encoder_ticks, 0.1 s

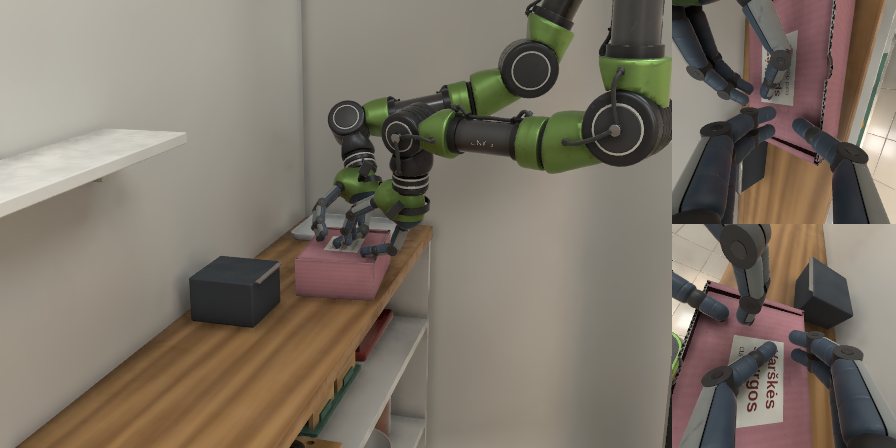R joints -11 17 61 34 -96 -27, 540 25 89, 24 75 -61, 86 14 50, 14, tips 0 -17 146, 12 14 147, -12 14 147. L joints -21 -9 98 9 -84 13, 479 59 90, 66 -21 -72, -74 -2 -68, 18, tips 0 18 146, 12 -17 146, -12 -17 147. Torso joints 832. Base. Camera 124 1448 534, 26 -92 -28, -96 -27 -1
1928,2245,2741,2430,955,1740,14,0,-17,146,12,14,147,-12,14,147,1812,1948,3168,2145,1090,2196,18,0,18,146,12,-17,146,-12,-17,147,832,0,0,2048

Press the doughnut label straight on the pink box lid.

1927,2250,2731,2428,962,1740,17,0,-20,147,12,14,147,-12,15,147,1813,1951,3160,2146,1092,2195,27,0,28,148,12,-16,146,-12,-16,146,832,0,0,2048
